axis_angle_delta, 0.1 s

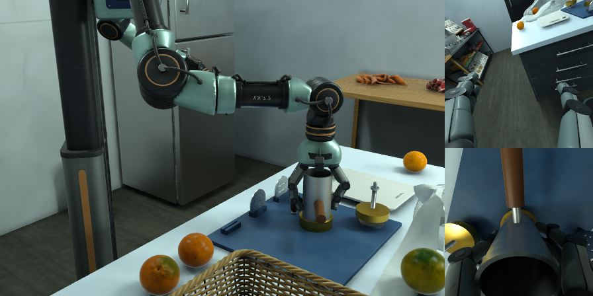R 424 -451 62, 1 -1 -100, -96 28 -1, 52, tips 0 -36 145, 12 33 146, -12 32 146. L 393 301 114, 68 -58 -44, -73 -58 -36, 126, tips 0 75 145, 12 -74 147, -12 -74 147. Base. Camera 91 -1343 510, 14 94 -33, 99 -15 -1

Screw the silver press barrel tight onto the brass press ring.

right position: 0.0 0.1 -0.2; rotation: 0.11 0.97 -0.21 0.2; gripper: 3.7; thumb: 0.0 3.3 -1.1; index: 0.0 -3.0 -0.9; middle: 0.0 -2.9 -0.9
left position: 0.0 0.0 0.0; rotation: -0.17 -0.98 -0.08 0.1
base: 0.0 0.0 0.0
